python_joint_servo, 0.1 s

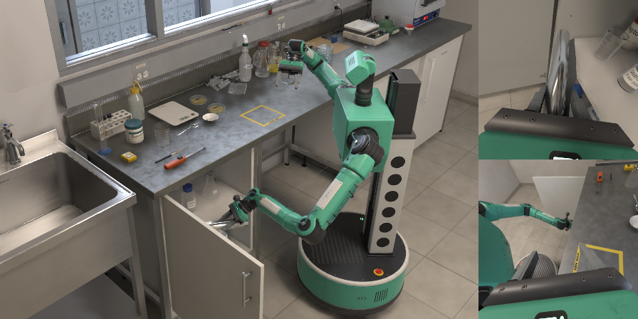R joints 96 78 -50 132 -50 71 -4, 372 -217 1090, 26 72 -64, 93 -36 -2, 84. L joints 43 32 -72 94 -4 -73 -91, 682 195 569, 78 23 -59, 31 -95 3, 48. Torso joints 443. Camera 611 2112 2155, 0 -84 -54, -100 1 0
right.servo_j([1.675, 1.367, -0.879, 2.304, -0.875, 1.246, -0.069])
right.gripper.move(0.084)
left.servo_j([0.744, 0.565, -1.258, 1.641, -0.072, -1.276, -1.590])
left.gripper.move(0.048)
torso.move(0.443)

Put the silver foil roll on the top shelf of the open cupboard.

right.servo_j([1.674, 1.369, -0.879, 2.304, -0.873, 1.245, -0.071])
left.servo_j([0.809, 0.354, -1.212, 1.410, -0.027, -1.422, -1.569])
left.gripper.move(0.043)
